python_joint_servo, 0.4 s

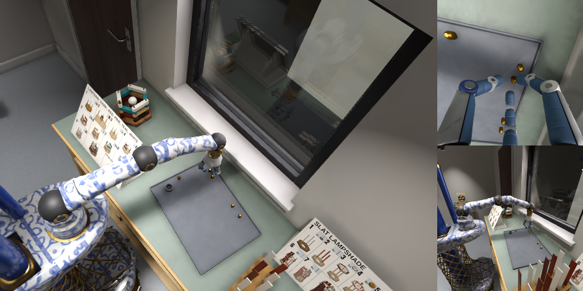R joints 13 71 -5 39 6 71 13, 685 -163 77, 0 1 -100, 87 -49 -1, 28, tips 0 -22 147, 19 11 146, -19 11 147. Torso joints 586. Base. Camera 58 -574 1423, 47 30 -83, 71 -69 15
arm.servo_j([0.226, 1.236, -0.096, 0.681, 0.105, 1.233, 0.221])
arm.gripper.move(0.028)
arm.move_thumb(0.000, -0.022, 0.147)
arm.move_index(0.019, 0.011, 0.146)
arm.move_middle(-0.019, 0.011, 0.147)
torso.move(0.586)
base.move(0.000, 0.000, 0.000)

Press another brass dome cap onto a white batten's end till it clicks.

arm.servo_j([0.260, 1.342, -0.096, 0.535, 0.104, 1.265, 0.201])
arm.move_index(0.019, 0.011, 0.147)
